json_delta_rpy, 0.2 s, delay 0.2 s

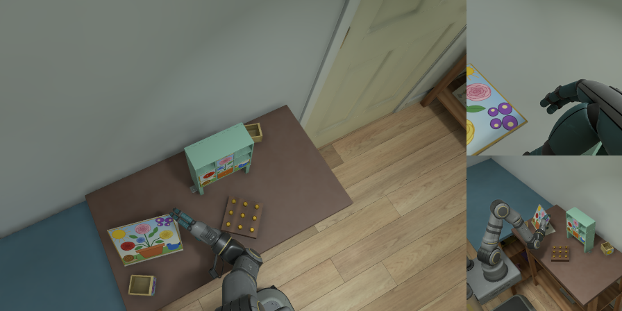R 506 65 142, 79 35 -51, 43 29 86, 68, tips 13 -1 105, 20 80 106, 6 79 105. Base. Camera 247 62 1098, 35 -20 -91, -46 -89 2

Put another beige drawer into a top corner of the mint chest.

{"arm": {"position": {"x": -15.1, "y": 18.3, "z": -4.4}, "rotation": {"roll": -8.5, "pitch": -0.6, "yaw": 12.0}, "grip": 0.85}}
